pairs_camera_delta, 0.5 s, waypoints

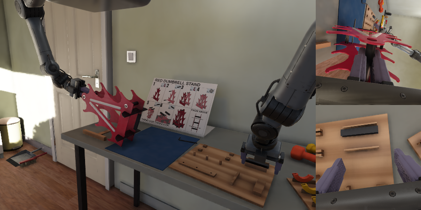R 357 207 706, 23 73 64, 84 19 -51, 94. L -330 -46 1011, 87 41 -26, 29 -88 -39, 14. Base. Camera 400, 4 -97 -24

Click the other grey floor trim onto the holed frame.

R: position x=+31 y=-9 z=+71 rotation rx=-30.2 ry=-1.4 rz=+19.6 | L: position x=-1 y=-1 z=+0 rotation rx=-0.1 ry=+0.0 rz=-0.1 grip=-14 | base forward=+0 left=+0 turn_left=+0.0
